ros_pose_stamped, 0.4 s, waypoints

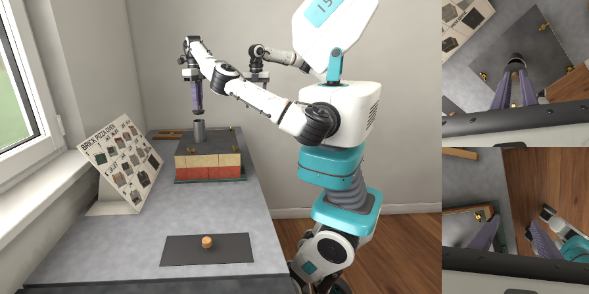R 464 -131 256, 0 0 -100, -91 -41 0, 70. L 582 163 294, 0 0 -100, 17 -99 0, 18. Base. Camera -166 913 521, 59 -71 -37, -78 -63 -3
right_pose: {position: {x: 0.4636, y: -0.1306, z: 0.2564}, orientation: {x: -0.839, y: 0.545, z: 0.001, w: 0.001}}
right_gripper: {position: 0.0699}
left_pose: {position: {x: 0.5821, y: 0.1629, z: 0.2936}, orientation: {x: 0.996, y: 0.085, z: 0.000, w: 0.001}}
left_gripper: {position: 0.0185}
base: {forward: 0.0000, left: 0.0000, turn_left: 0.000}

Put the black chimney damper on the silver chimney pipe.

right_pose: {position: {x: 0.4632, y: -0.1311, z: 0.2566}, orientation: {x: -0.839, y: 0.544, z: -0.002, w: 0.007}}
left_pose: {position: {x: 0.5817, y: 0.1619, z: 0.2906}, orientation: {x: 0.997, y: 0.079, z: -0.001, w: -0.001}}
left_gripper: {position: 0.0002}
base: {forward: -0.0002, left: 0.0000, turn_left: 0.000}
